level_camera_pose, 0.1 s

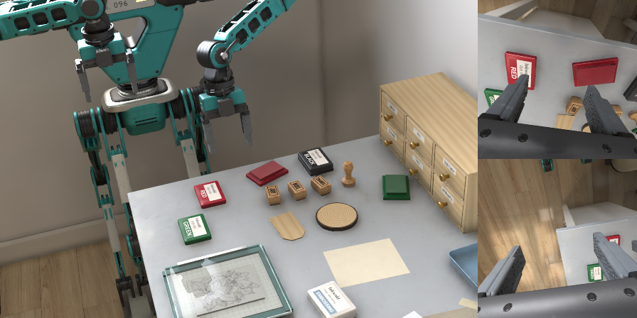R -360 721 1434, 0 100 0, 97 0 26, 94. L -106 862 1391, 7 97 -23, 97 0 26, 76. Camera 957, -5 54 84, 100 10 0
R410680608500600500597500526094 L473715598507597477597500526076

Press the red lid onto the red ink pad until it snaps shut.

L466720590508596471597500526076
